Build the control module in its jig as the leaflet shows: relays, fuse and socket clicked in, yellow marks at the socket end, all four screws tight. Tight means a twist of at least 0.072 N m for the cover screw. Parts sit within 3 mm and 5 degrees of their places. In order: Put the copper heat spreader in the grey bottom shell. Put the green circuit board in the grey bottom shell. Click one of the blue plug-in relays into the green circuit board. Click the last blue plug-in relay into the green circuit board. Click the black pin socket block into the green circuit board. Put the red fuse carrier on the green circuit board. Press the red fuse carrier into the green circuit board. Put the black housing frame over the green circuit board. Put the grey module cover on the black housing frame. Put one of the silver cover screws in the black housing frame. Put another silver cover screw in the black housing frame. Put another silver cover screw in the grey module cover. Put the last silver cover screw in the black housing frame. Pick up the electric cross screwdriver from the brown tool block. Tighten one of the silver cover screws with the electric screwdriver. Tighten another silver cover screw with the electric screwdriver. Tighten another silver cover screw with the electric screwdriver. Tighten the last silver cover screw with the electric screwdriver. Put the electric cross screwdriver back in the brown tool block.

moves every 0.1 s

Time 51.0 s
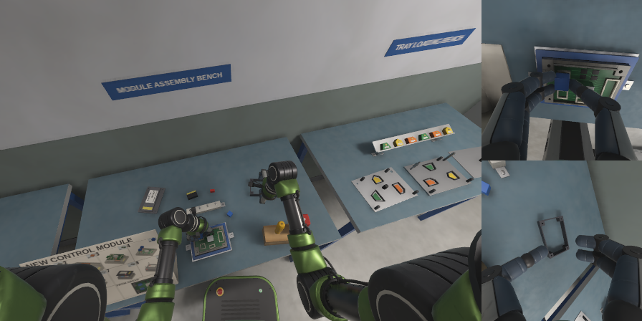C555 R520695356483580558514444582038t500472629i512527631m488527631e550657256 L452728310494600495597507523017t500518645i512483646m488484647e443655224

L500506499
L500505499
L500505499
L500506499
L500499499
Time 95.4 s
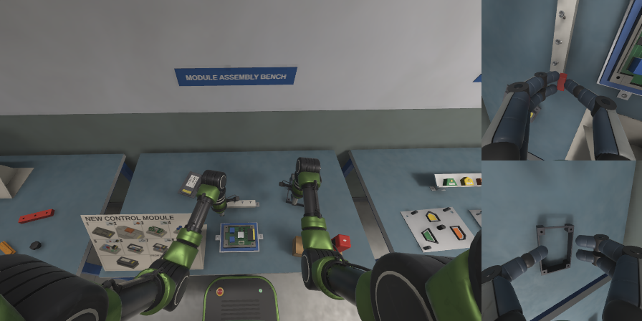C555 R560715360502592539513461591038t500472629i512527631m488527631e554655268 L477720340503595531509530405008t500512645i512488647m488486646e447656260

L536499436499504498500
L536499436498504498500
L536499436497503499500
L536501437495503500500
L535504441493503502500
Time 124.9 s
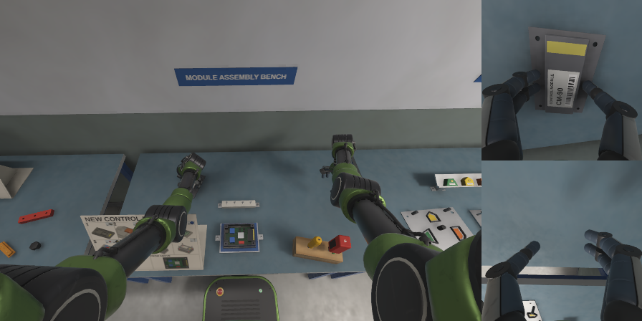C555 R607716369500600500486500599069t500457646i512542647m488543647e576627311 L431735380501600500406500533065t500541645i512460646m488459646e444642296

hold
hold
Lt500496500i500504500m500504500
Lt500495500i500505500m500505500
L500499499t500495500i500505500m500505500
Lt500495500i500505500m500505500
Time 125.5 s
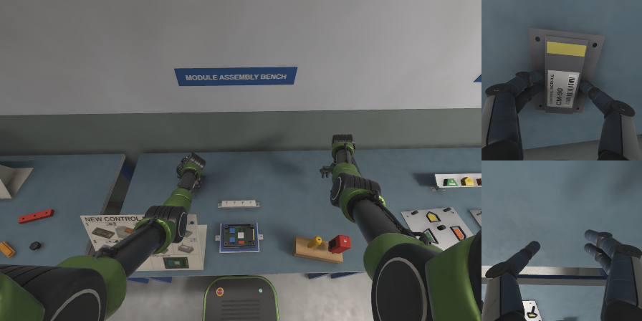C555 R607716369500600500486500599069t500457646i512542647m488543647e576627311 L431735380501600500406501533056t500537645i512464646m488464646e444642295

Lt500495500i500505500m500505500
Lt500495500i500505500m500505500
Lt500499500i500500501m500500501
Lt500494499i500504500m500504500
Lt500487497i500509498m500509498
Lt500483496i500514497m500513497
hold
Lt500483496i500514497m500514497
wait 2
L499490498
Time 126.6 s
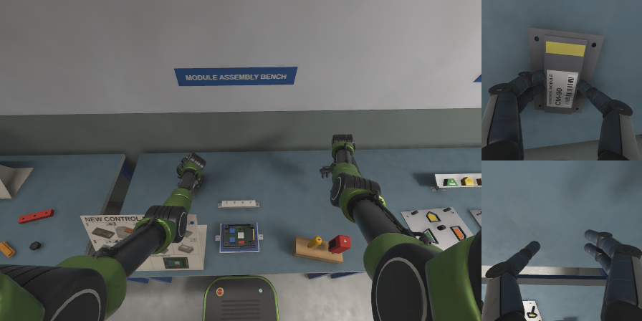C555 R607716369500600500486500599069t500457646i512542647m488543647e576627311 L431735380501600500406501533049t500533645i512467647m488467646e444642295

L499481498
L499470498
L499464498
L500465498
L500471499
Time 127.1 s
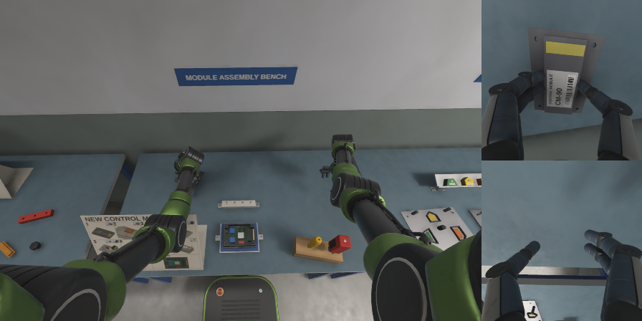C555 R607716369500600500486500599069t500457646i512542647m488543647e577627311 L431723380500600500406500533049t500533645i512467647m488467646e444645290

L500482499
hold
hold
L499498499
hold
hold
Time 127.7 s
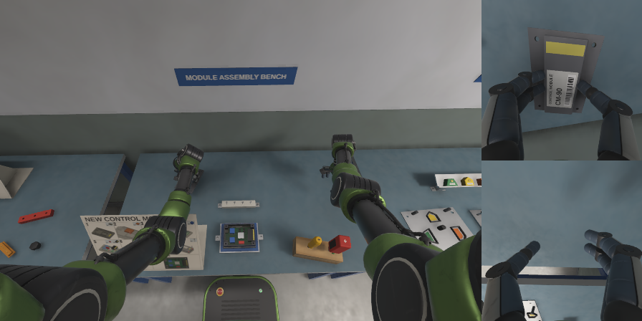C555 R607716369500600500486500599069t500457646i512542647m488543647e577627311 L431720380501600500406500533049t500533645i512467647m488467646e444646289

B498503500
B492512500
B483524500
B475536499
B469545499
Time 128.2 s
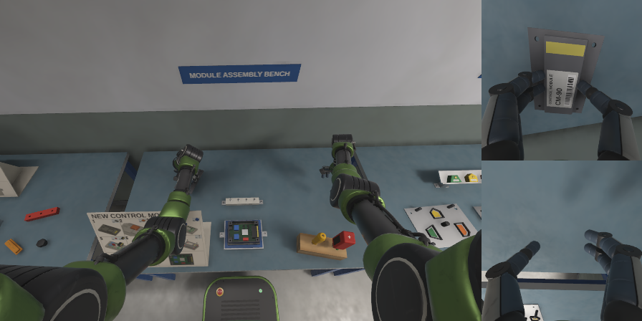C555 R605717368499600499486501599069t500457646i512542647m488543647e573627308 L429720378500600500406500533049t500533645i512467647m488467646e440646286

B465550500
B464550500
B467546500
B473539500
B481529500
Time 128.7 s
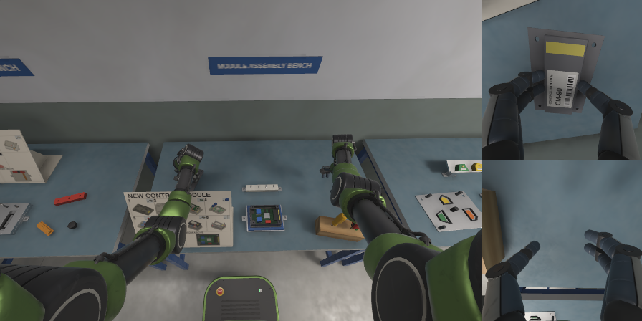C555 R608715370500600500486500599069t500457646i512542647m488543647e579626313 L432720381501600500406501533049t500533645i512467647m488467646e446646291

B489516500
hold
hold
hold
hold
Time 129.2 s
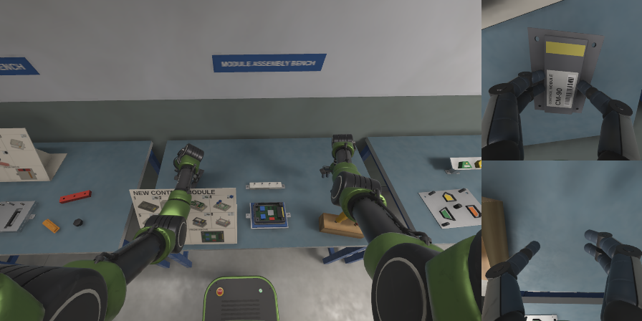C555 R607716369500600500486500599069t500457646i512542647m488543647e576626311 L431720380500600500406500533049t500533645i512467647m488467646e443646289

hold
hold
hold
hold
R500499499
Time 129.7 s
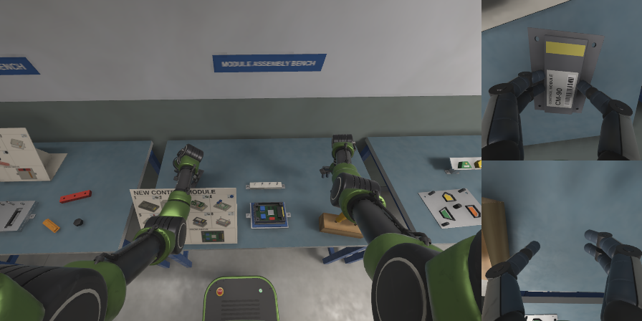C555 R607716369500600500486500599069t500457646i512542647m488543647e577627311 L431720380501600500406501533049t500533645i512467647m488467646e444646289

hold
hold
hold
hold
L506489498500499500500
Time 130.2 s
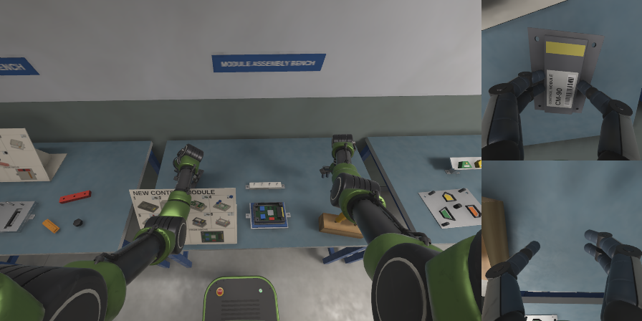C555 R607716369500600500486500599069t500457646i512542647m488543647e576627311 L431720380501600500406500533049t500533645i512467647m488467646e443646289

L516480499500497500500
L535478499500491500500
L552482499500484500500
L564489498500477500500
L569494498500472500500
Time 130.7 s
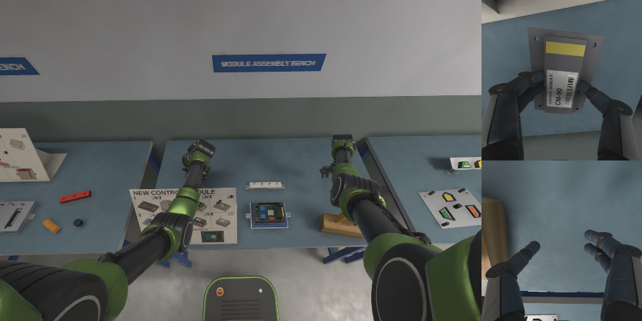C555 R607716369500600500486500599069t500457646i512542647m488543647e577627311 L443714380501600500402500522049t500533645i512467647m488467646e449644291

L570497498502468499500
L570498497504465498500
L569499497508463495500
L568499496510461493500
L567499496508460492500
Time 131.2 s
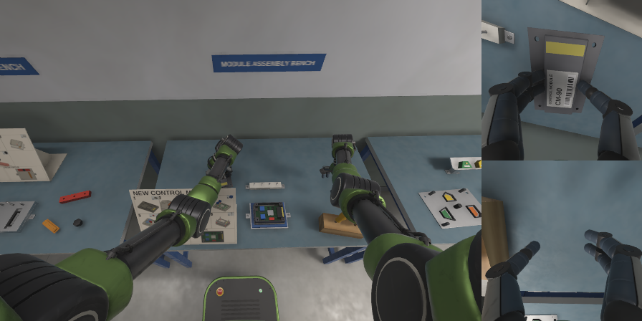C555 R607716369500600500486500599069t500457646i512542647m488543647e576627311 L475713379502600509405505470049t500533645i512467647m488467646e462636300

L568498496504459492500
L567498492500459492500
L567497486498459492500
L563497475497459492500
L558497465497460492500
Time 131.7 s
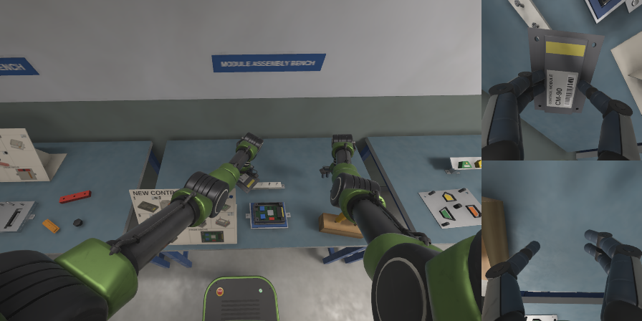C555 R606716369500600500486500599069t500457646i512542647m488543647e576627311 L503713376505599514438514423049t500533645i512467647m488467646e475622309

L550497454496462492500
L543497446496464492500
L537497440494467494500
L534498438492470497500
L533502438490475501500
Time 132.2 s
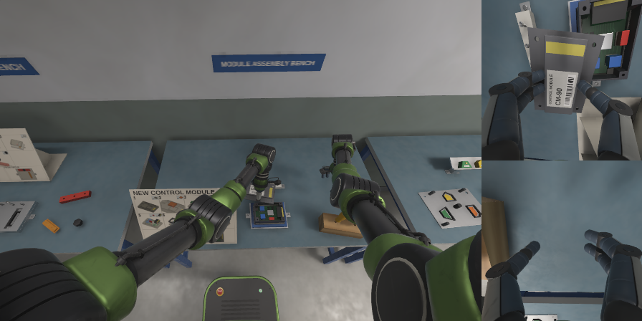C555 R606716369500600500486500599069t500457646i512542647m488543647e576627311 L522712355506599511484512402049t500533645i512467647m488467646e475635295

L532507442489481505500
L524515454491488505500
L516520469494494503500
L507517484
hold
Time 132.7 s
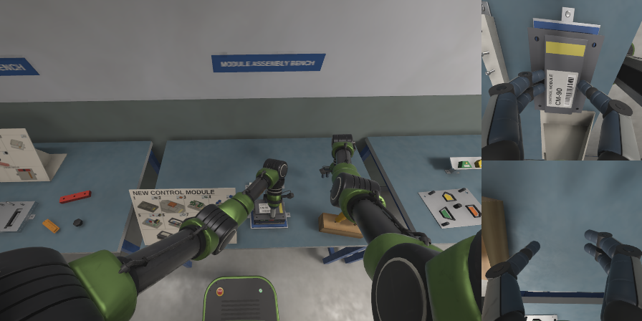C555 R606716369500600500486500599069t500457646i512542647m488543647e576627311 L531718337499600500502500400049t500533645i512467647m488467646e479636290

L499502497
hold
hold
hold
hold
L499500499
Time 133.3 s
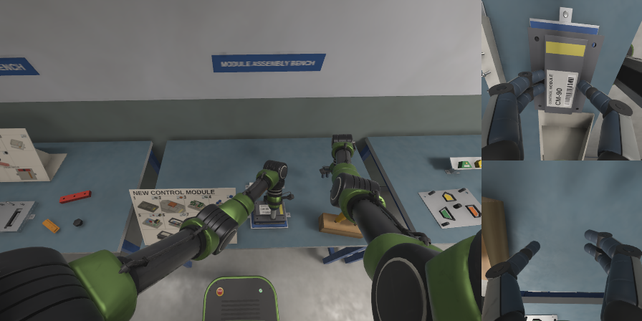C555 R606716369500600500486500599069t500457646i512542647m488543647e576627311 L531719337500600500502500400049t500533645i512467647m488467646e479636290

L500502500
L500504500501499501500
L500505500
L499506499
L499505498
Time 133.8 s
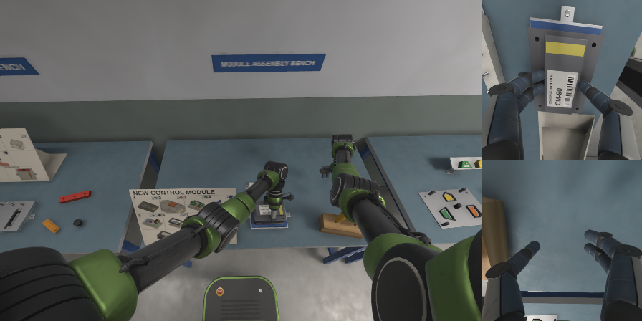C555 R606716369500600500486500599069t500457646i512542647m488543647e576627311 L532721337499600501503501400049t500533645i512467647m488467646e480635291

L499505498
L499505499
L499506498
L499505499
L499505498
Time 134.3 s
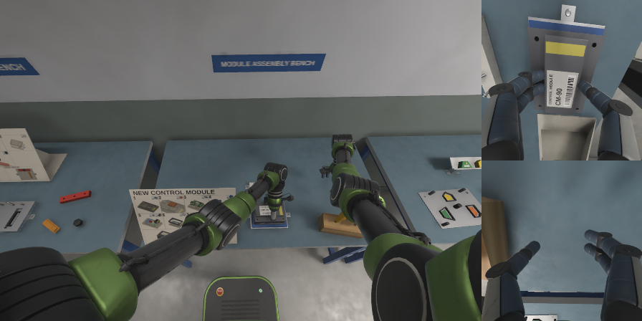C555 R606716369500600500486500599069t500457646i512542647m488543647e576627311 L532723337499600501503501400049t500533645i512467646m488467646e481633293

hold
L499499499
hold
hold
L499499498
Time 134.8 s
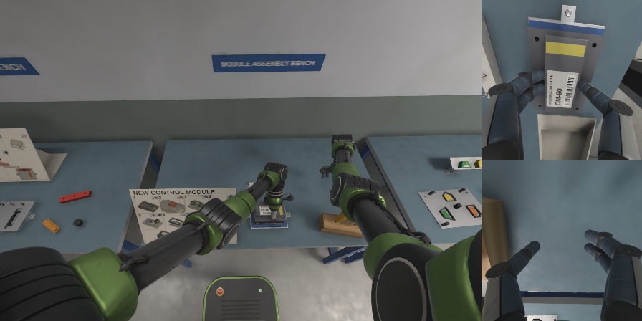C555 R606716369500600500486500599069t500457646i512542647m488543647e576627311 L532723338499600501503501400049t500533645i512467646m488467646e482633293

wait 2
Lt500489498i500510498m500510498
L498499498t500497500i500503500m500503500
Lt500501500i500499500m500499500
Lt500502500i500498500m500498500
Lt500503500i500497500m500497500
Li500497500m500497500
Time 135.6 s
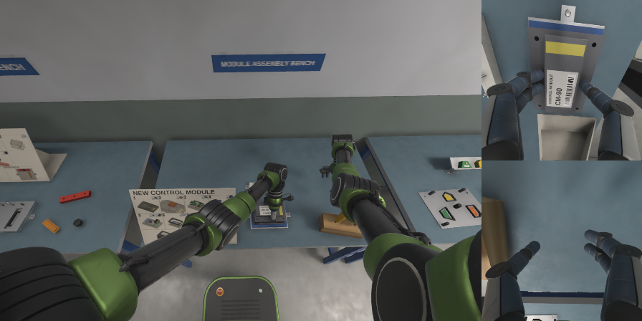C555 R606716369500600500486500599069t500457646i512542647m488543647e576627311 L532723337499600501503501400055t500536645i512464647m488464646e481633292

Lt500502500
Li500499500m500499500
L499498498
L499492498
L499485498t500501500
L499481499
L499481499t500501500
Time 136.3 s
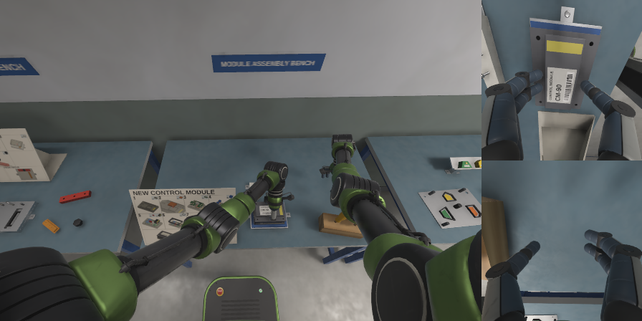C555 R606716369500600500486500599069t500457646i512542647m488543647e576627311 L532720337499600501503501400058t500538645i512463647m488463646e480635291

L498487499
hold
L499497499
hold
hold
R496498498501501500500t500501500i500499500 L498499497
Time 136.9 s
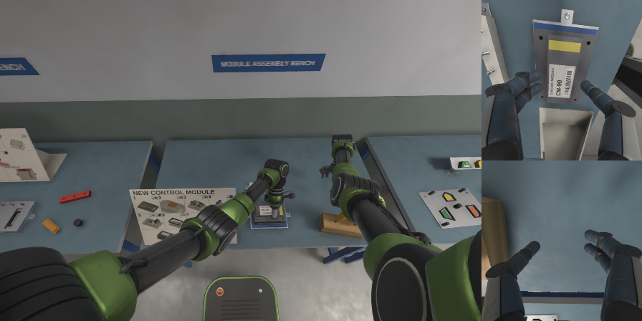C555 R606716369500600500486500599069t500457646i512542647m488543647e576627311 L532717337499600501503501400058t500538645i512463647m488463646e479636290

R485499499504504498500t500509500i500491500m500491500 L495499491503501497500
R470501499509510496500t500512500i500488500m500488500 L489499482506502494500
R451502499514518495500t500512500i500488500m500488500 L481499466509504490500
R437502499518526495500t500512500i500488500m500488500 L473498453511505488500
R429502500515533498500t500512500i500488500m500488500 L468497443511507487500
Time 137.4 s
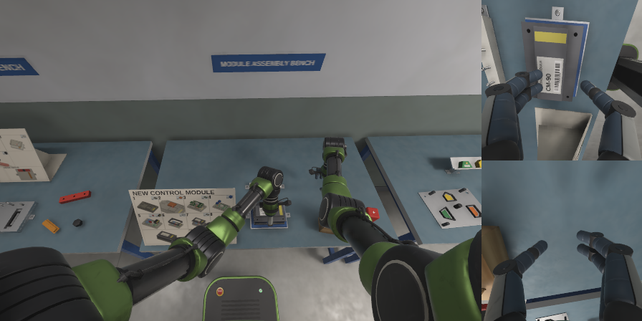C555 R596717369505599510499490600045t500469646i512531647m488531647e566640298 L528717331506600507500507400058t500538645i512463647m488463646e467648275

R427503501510538502500t500513500i500488500m500487500 L465497439510508488500
R429504503503541505500t500502500i500495500m500495500 L466498439508509490500
R432505505496543506500t500511496i500491497m500491497 L467499440506509492500
R436505506490542505500t500504500i500496500m500496500 L468499442505509495500
R438503507485541503500t500510497i500493498m500493498 L469498443503508497500
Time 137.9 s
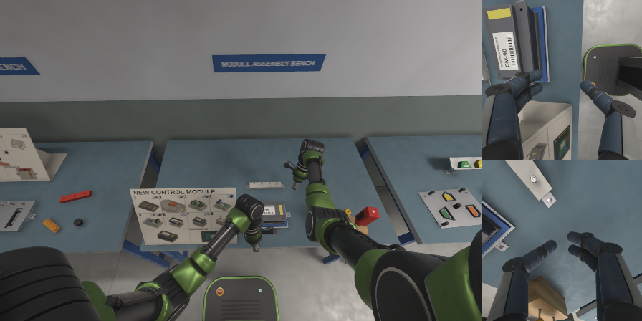C555 R568718372511598514551482584016t500484644i512517646m488517646e559643296 L516716308523596518491521403058t500538645i512463647m488463646e445657249

R436503505487541500500t500520490i500484494m500484494 L472498451502506499500
R433502504491542498500t500502500i500499500m500498500 L478498460
R430503503497543495500t500507497i500493498m500493498 L486499475
R428504504501542494500t500488506i500507504m500507504
R427506504503538494500
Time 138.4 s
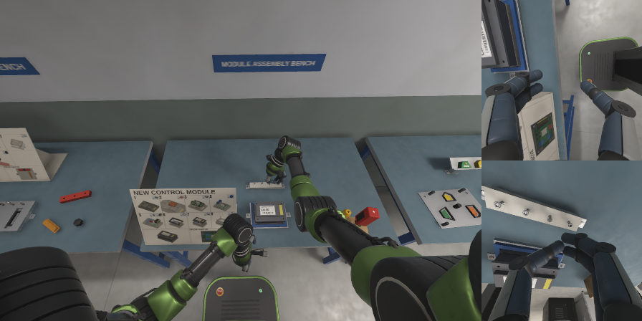C555 R539720374516598492592488537000t500494641i512508644m488508644e550640302 L507715291525595519485523404058t500538645i512463647m488463646e434657236

R429507504504533495500
R441511504504524496500
R456513503503516498500
R475511501502509499500
R489506500
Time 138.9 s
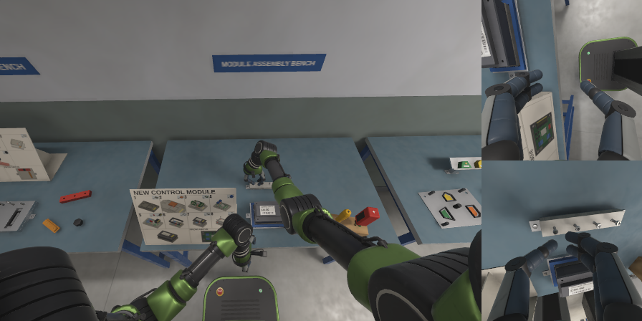C555 R517725375519598489598482504012t500485645i512514647m488514647e541639302 L507715291525595519485523404058t500538645i512463647m488463646e434657236

hold
hold
hold
hold
hold
hold
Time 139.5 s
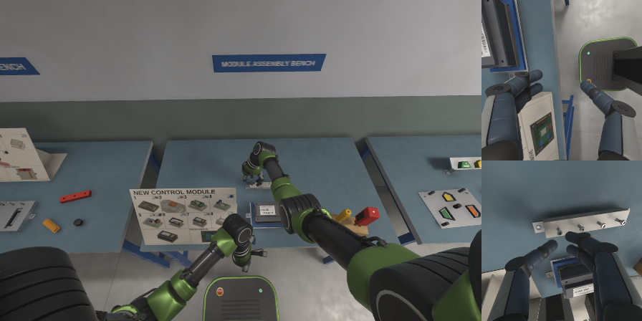C555 R516725375518598490598482503012t500485645i512514647m488514647e540639302 L507715291525595519485523404058t500538645i512463647m488463646e434657236

hold
L501500499
hold
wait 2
R501505500
R502511501500499500500
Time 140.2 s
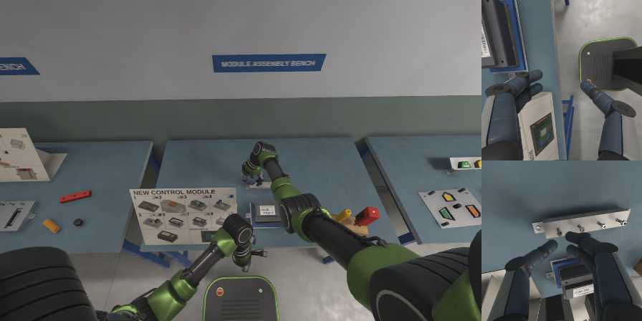C555 R516726376518598490598482503012t500485645i512514647m488514647e540638302 L507715291525595519485523404058t500538645i512463647m488463646e434657236

R502515502
R501515501
R500510500
hold
R500501498501500500500
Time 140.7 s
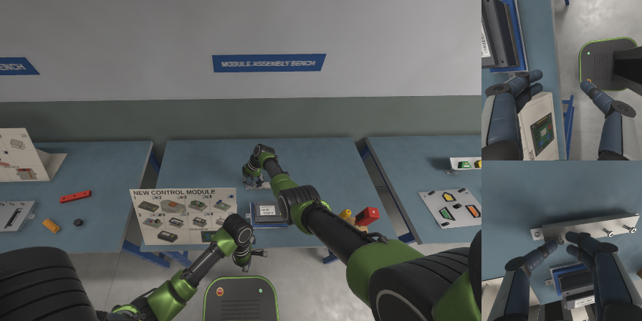C555 R516731376518598490598482504012t500485645i512514647m488514647e539634307 L507715291525595519485523404058t500538645i512463647m488463646e434657236

hold
hold
hold
Rt500505500i500495500m500495500
hold
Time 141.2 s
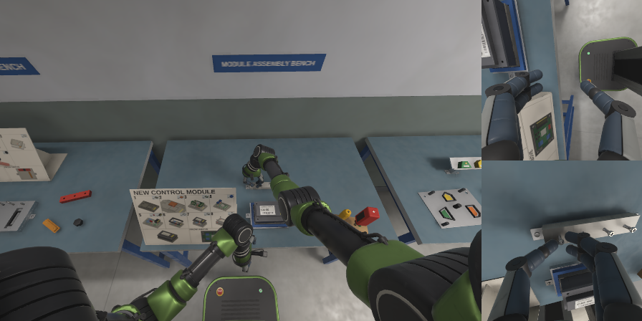C555 R516731376518598490598482504008t500487645i512512647m488512647e539635306 L507715291525595519485523404058t500538645i512463647m488463646e434657236

Rt500505500i500495500m500494500
Rt500505500i500494500m500494500
Rt500505500i500494500m500494500
Rt500502499i500497499m500497499
Rt500504498i500496498m500496498
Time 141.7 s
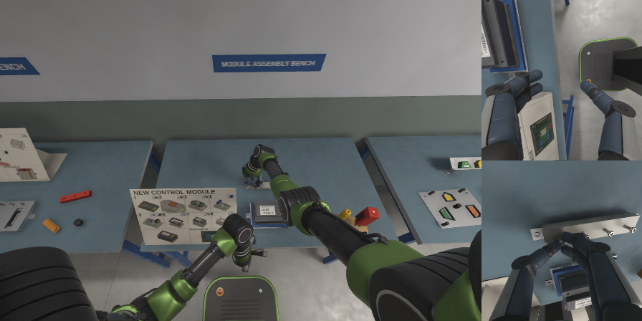C555 R516731376518598490598482504000t500492646i512507647m488505647e539635306 L507715291525595519485523404058t500538645i512463647m488463646e434657236

R500499499
Rt500505498i500495498m500497499
hold
hold
R500495499
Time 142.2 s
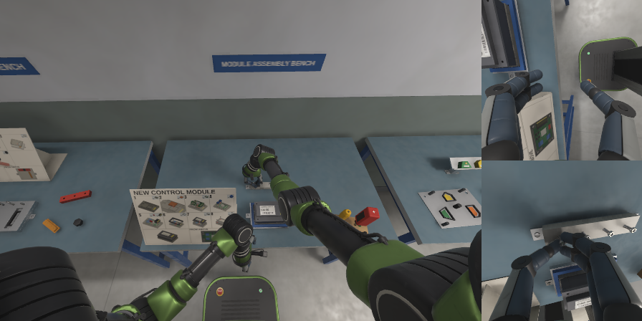C555 R516731376518598490598482504000t500493645i512507647m488503646e539635306 L507715291525595519485523404058t500538645i512463647m488463646e434657236

R500491498
R500486498
R500481497
R500473495
R501466488
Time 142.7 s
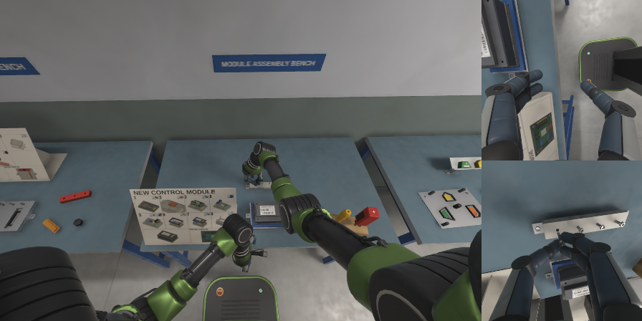C555 R516724376518598491598482504000t500493645i512507647m488503646e540638302 L507715291525595519485523404058t500538645i512463647m488463646e434657236

R501466470
R502470451
R502479435
R503488430499501500500
R502500439
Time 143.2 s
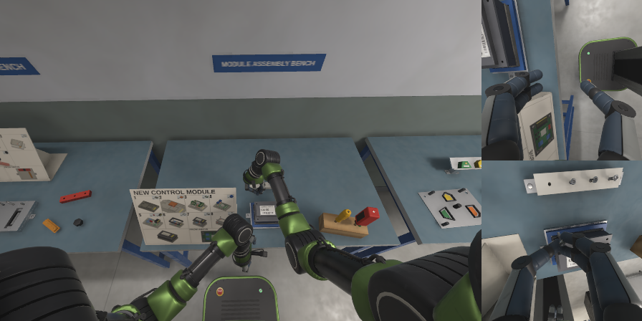C555 R516714358518598491598482503000t500493645i512507647m488503646e544651279 L507715291526595519485523404058t500538645i512463647m488463646e434657236

R501509454
R501510473
hold
hold
hold
